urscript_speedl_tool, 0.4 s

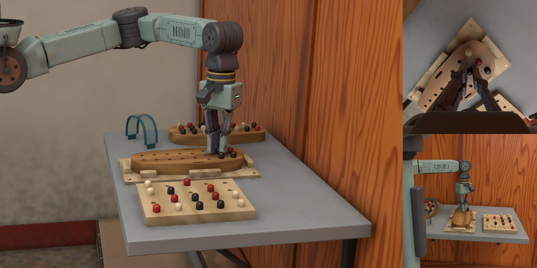R 52 410 1279, 0 100 0, 83 -1 -55, 11. Camera 465, 1 29 96, 100 -3 0

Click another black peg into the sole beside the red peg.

speedl(in_tool([-0.001, 0.000, -0.012, 0.00, 0.00, 0.00]), a=5)
rq_move(255)
